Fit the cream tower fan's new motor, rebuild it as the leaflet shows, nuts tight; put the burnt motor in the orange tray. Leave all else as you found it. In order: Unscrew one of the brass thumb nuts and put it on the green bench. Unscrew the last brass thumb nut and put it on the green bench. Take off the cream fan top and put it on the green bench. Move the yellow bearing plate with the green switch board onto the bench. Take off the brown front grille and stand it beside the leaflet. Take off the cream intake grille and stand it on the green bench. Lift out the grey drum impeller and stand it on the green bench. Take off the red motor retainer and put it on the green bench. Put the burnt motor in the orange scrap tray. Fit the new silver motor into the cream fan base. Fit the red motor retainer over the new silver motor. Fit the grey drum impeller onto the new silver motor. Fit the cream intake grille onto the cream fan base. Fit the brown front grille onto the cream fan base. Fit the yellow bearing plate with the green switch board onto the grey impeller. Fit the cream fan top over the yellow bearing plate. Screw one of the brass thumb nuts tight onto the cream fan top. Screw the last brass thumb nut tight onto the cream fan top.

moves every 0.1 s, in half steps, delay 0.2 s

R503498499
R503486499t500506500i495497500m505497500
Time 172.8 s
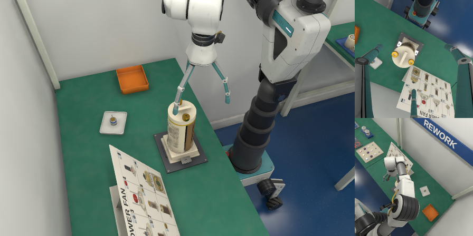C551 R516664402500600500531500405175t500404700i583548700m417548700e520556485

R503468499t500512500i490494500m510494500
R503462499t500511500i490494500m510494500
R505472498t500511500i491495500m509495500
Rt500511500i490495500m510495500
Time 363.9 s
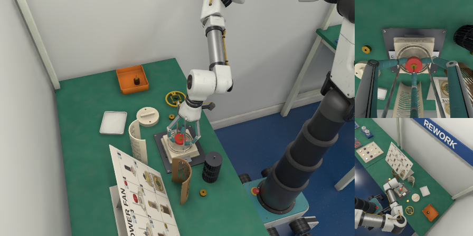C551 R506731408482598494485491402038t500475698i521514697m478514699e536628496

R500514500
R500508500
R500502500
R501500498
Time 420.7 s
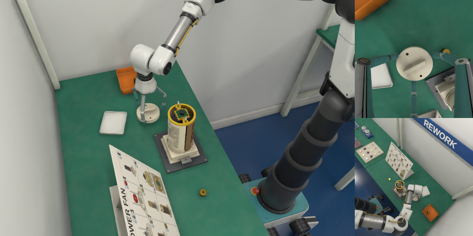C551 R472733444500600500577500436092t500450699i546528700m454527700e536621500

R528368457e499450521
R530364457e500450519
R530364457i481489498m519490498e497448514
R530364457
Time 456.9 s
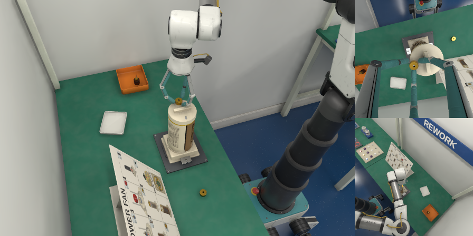C551 R504685417501600500472500404030t500479699i518510699m481511700e534606503

R503496499499358502500i499500500e501486504
R503496499499358502500
R503498499499358502500
R503498499499358502500
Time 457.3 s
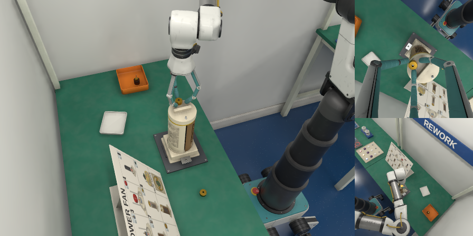C551 R504685417501600499560499420031t500479699i519511700m481511700e533603503

R503498499501358503500
R503498497502358501500e499488502
R505498498502358501500m498502500
R503498497500358500500
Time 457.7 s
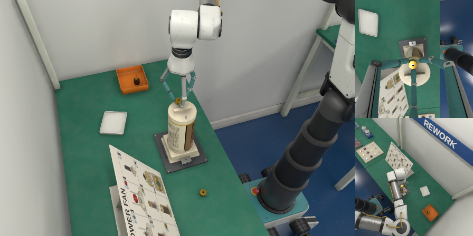C551 R504685417500600500599500490029t500479699i519511700m483510699e533602503

R503498499499358502500
R503498499499358502500
R503496499499364502500e502490505
R503496499500402500500
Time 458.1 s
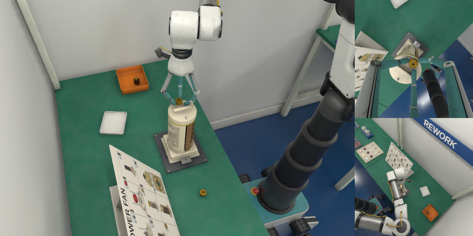C551 R504685416500600500581500558031t500478699i519511700m481511699e533601503

hold
hold
hold
hold
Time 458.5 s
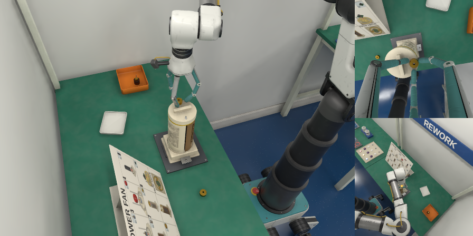C551 R504685417500600500533500595031t500478699i519511700m481511699e533600503

hold
R503498499500502500500t500504500i495497499m504498500
R503498499500504500500
R503498499500508500500t500504500i495497500m504498500
R505498498500510500500t500499500i501500500m504498500
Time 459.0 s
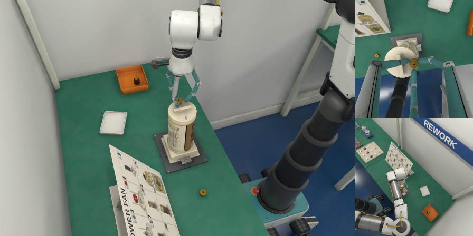C551 R504685417500600500531500595026t500481699i517510699m483510699e533600503

R505498498500518500500i501500500m504498500
R505498498500532500500m504498500
R503498499500566500500m504497500
R503498499500600500500m500499500
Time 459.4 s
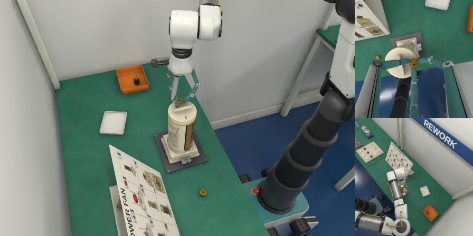C551 R504685417500600500539500592023t500480699i518510700m488508699e533600503

R503498499500626500500t500506498i491496497m506495497e503504503
R501498498502636501500t500511497i486492495m512492495
R501498498502640501500t500512496i485492494m514492494
R503498499502640501500t500513496m515491494
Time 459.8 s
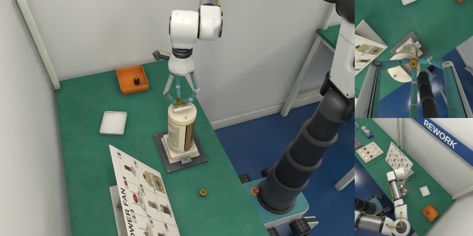C551 R504685416500600499587500548020t500481699i515508699m489507699e533601503

R502498501500640500500i486492495
R504498501501640498500m514490494e504506506
R504498501501640498500t500514496i484490494m516489493
R506498502501640498500t500515495i482489493m518487492
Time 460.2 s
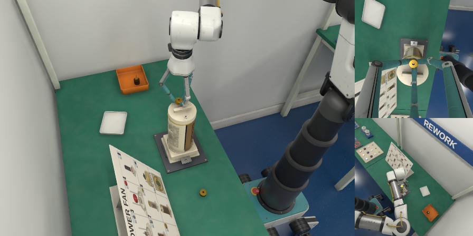C551 R504685416500600500595500470019t500481699i514508699m490507699e533603503

R506498502501640498500t500517494i481488492m521486490
R505498504501640498500e504504506
R505498504501640498500i481487492
R508498503503638499500t500516495
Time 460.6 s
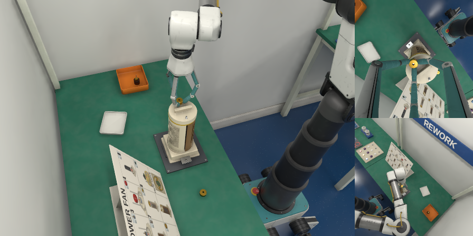C551 R504685416500600499553499415018t500482698i513509699m489507699e534604503

R508498503503638499500
R510498501501640498500
R510498501501640498500e505510504
R511498499501640498500i482485492e504506506
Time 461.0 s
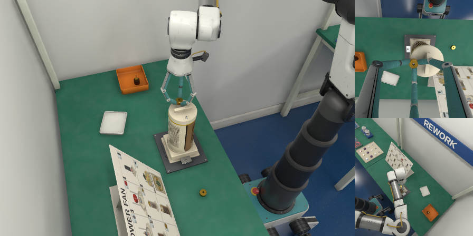C551 R503685416500600500475500403018t500483698i513510699m490508699e534605503

R509498499501638498500e503504503
R510498497501640498500e503508503
R510498497501640498500e504506506
R510498497501640498500
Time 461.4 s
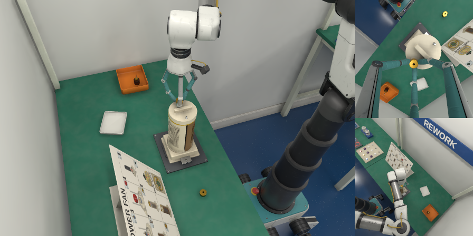C551 R503685417500600500413500451018t500483698i514510699m490508699e534606503

R510498495500638500500
R508498494500638500500
R508498494500638500500
R508498494501640498500i480484491m519484490e505512504
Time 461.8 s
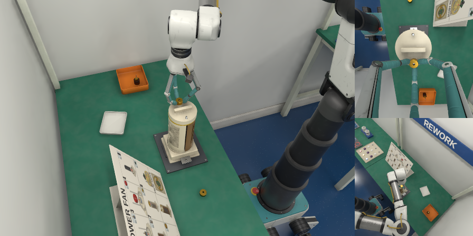C551 R503685417500600500405500530018t500483698i514509699m491508699e534608503

R506498494501640498500e503506503
R506498494500632500500
R504498495500594500500i479486491m517484491
hold
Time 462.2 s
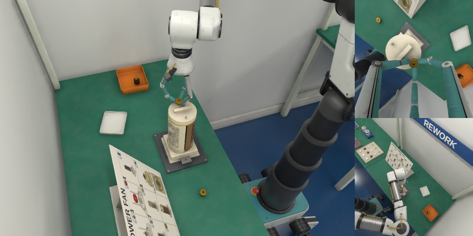C551 R504685417500600500456500590018t500482698i515508699m491508698e535610503

R503496497498518499500
hold
hold
Rt500513496i482488492m513485493
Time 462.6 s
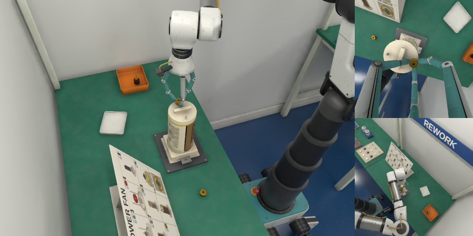C551 R504686417500600499486501599018t500482698i515508699m491508698e535611503

R503498497500496500500t500507498i491494497m507493497
R503498497500492500500t500501500i500500501m501500500
R503498497500466500500t500499500i501500500m500501500
R503498497500426500500t500498500i501500500m499500500
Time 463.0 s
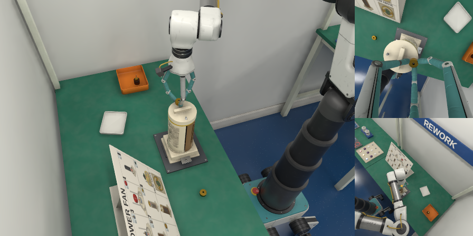C551 R504685417500600499485501599019t500482699i515509699m491508699e535611503

R503498497500392500500t500498500i501500499m499500499
R503498499499372502500m499500499e501486504
R503498499499366502500t500501500
R503496499499364502500
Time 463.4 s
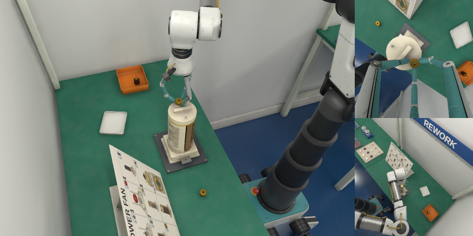C551 R504686417501600499445501584025t500480699i518511700m488509699e535611503

R503496499499364502500
R503496499500364500500i500498500m502500500
R503498499500364500500e501490504
R503498497500364500500i499499500m504500499
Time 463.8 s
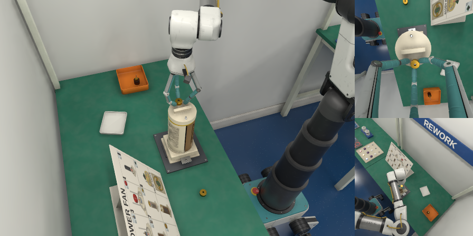C551 R504685417500600499401500511025t500481699i519511699m486509699e535608503

R503498497499364502500i499500500
R503498497499362502500e499486502
R503498497499362502500m506501499
R503498497500362500500
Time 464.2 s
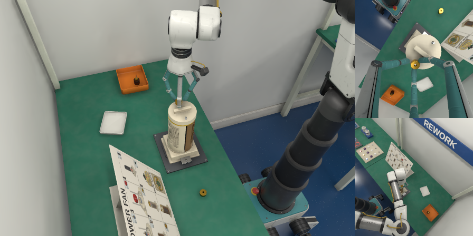C551 R504685417501600499417500445025t500481699i518510699m485509699e534607503

R504498495500364500500m508501499
R506498496500364500500m508501498
R508498496500364500500m509501498e501488504
R508498496500364500500m509501498
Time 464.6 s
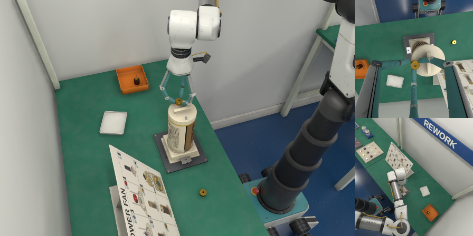C551 R503685417501600500481500402026t500481699i518510699m485509699e534605503

R507498498499364502500m508500498
R506498500499364502500m508499498
R504498501499362502500m506497498
R504498501500362500500m506496498e501486504
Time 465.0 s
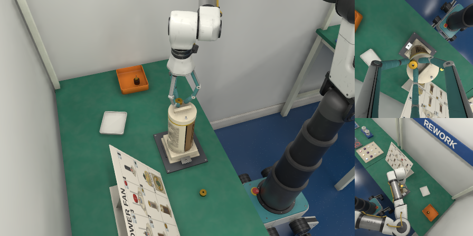C551 R504685416501600500556499417025t500480699i518510699m489513699e533604503

R502498501500364500500
R503498499499364502500m504495498
R503498499499364502500t500502499
R504498501499364502500m504496498
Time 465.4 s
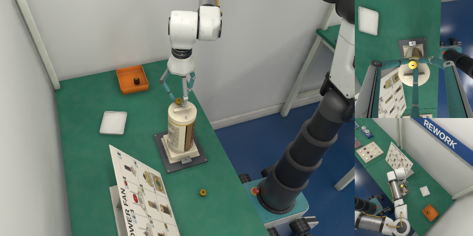C551 R504685416501600500598499482025t500480699i518510699m490512698e533602503

R502496501499364502500e501488503
R503496499499364502500t500503499m503496498
R503496499499386502500
R503498499499428502500
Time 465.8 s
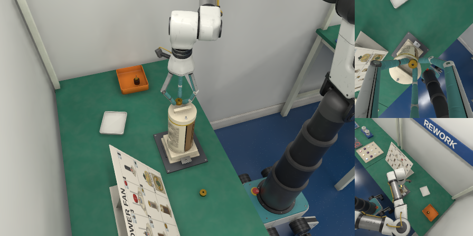C551 R504685417500600500582500558024t500479699i518510699m489510698e533601503

Rt500503500
hold
Rm504499499
hold
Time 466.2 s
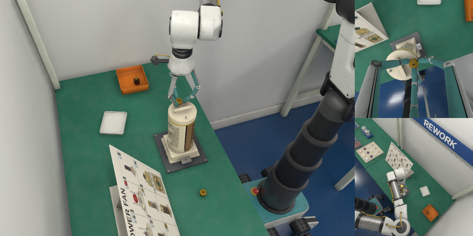C551 R504685417500600499552501585023t500481698i518510699m488508698e533600503

Rt500499501i498499500m498500501
R503498499500502500500t500498501i496498500m497500501
R503498499500504500500i496498500
R503498497500508500500i496498500m498501501
R503498497502512501500t500501500i499500500
R505498498502520501500t500508498i491495497m508495497
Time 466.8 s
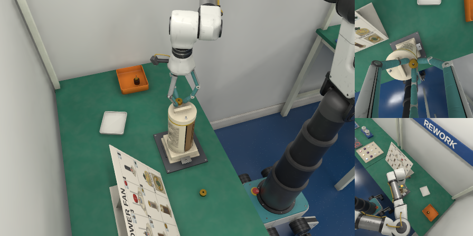C551 R504685417500600499553501585024t500479700i515508699m486508699e533600503

R505498498500532500500t500512497i486492495m514492495
R505498498500564500500t500510497
R504496499501596498500t500512496i483492493m513492495
R503496499501620498500t500514495i480491492m515490494e502506501
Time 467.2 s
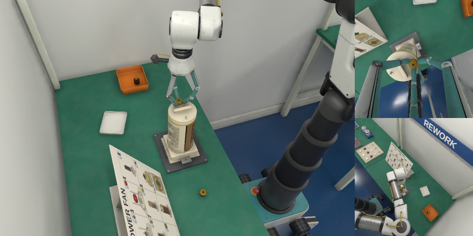C551 R504686417500600500561500579020t500482699i514507699m488508698e533601503

R503498499501630498500t500515494i479490491m516490493
R503498499500634500500t500515495m517490493
R504496499500636500500e504506506
R504496499500636500500
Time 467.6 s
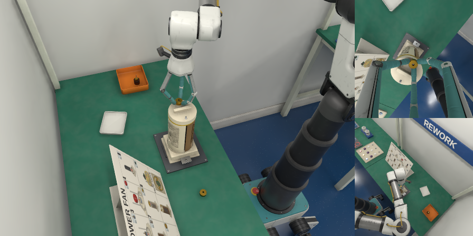C551 R504686416501600500596500529019t500482699i513507699m488507699e533602503

R504496499501634498500i481489492
R504496499503634499500t500517495i478487491m521488491
R504496499503634499500t500519494i475486489m524486489e501502503
R504498499502636501500t500521492i472484487m526484487
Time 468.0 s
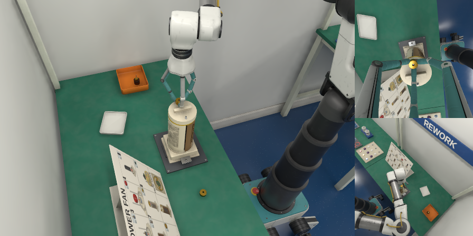C551 R504686416500600499588499453019t500482698i513507699m487507699e534603503

R504498501500636500500
R504496501500634500500
R504496499501630498500t500520493m527484487
R504496499501610498500
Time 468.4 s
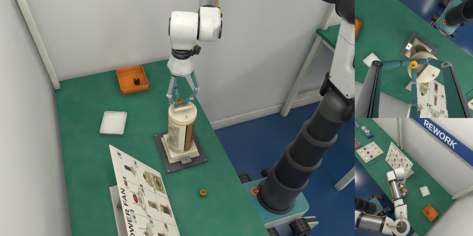C551 R504686416500600500520500402018t500483698i513508699m488508699e534605503

R506496500501586498500e503502503
R506496500500568500500
R506496500500560500500
R507496498500558500500
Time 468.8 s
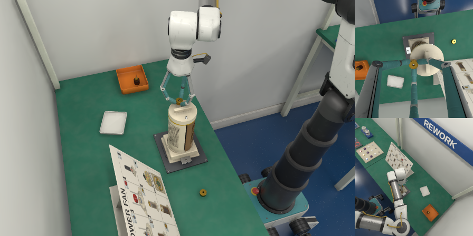C551 R504686416501600500464500407018t500484698i513508699m488508699e534606503

R507496498500558500500
R507496498501558498500
R507496498501558498500
R507496498501558498500e501498503
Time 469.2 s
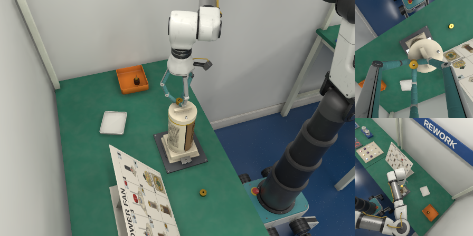C551 R503686416500600499434500424018t500484698i513508699m488508699e534606503

R507496498500558500500
R507496498500558500500
R507496498500558500500
R507496498501556498500
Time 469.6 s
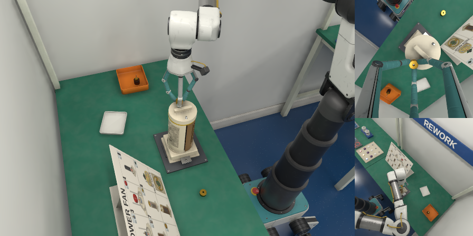C551 R503686417501600499413500451018t500484698i513508699m488509699e534607503

R507496498501556498500
R508496496501556498500t500518494m527482487
R508496496500558500500
R508496496500558500500
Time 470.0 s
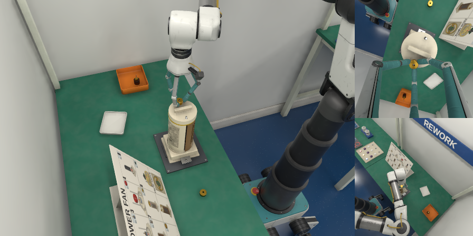C551 R503686417501600499402500482018t500484698i513508699m488509699e534608503

R508496496500558500500
R508496496500558500500e501498503
R508496496501558498500
R508496496501556498500
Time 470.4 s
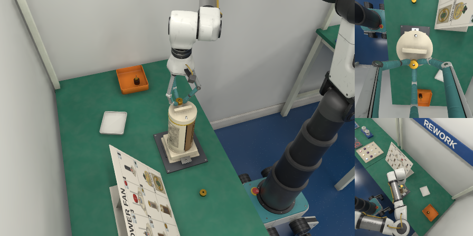C551 R503686417500600499401500516018t500484698i513508699m488509699e535609503

R508496496500556500500
R508496496500556500500
R508496496500558500500
R508496496498558499500
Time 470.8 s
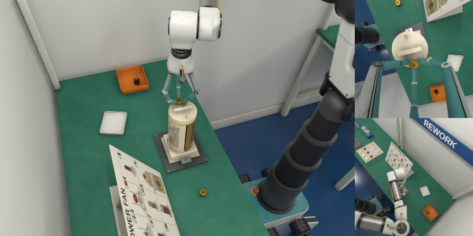C551 R504686417500600500414500551018t500484698i513508699m488509699e535609503

R506496496498558499500
R506496496500558500500
R506496496501558498500e501498503
R506496496501556498500i471485486
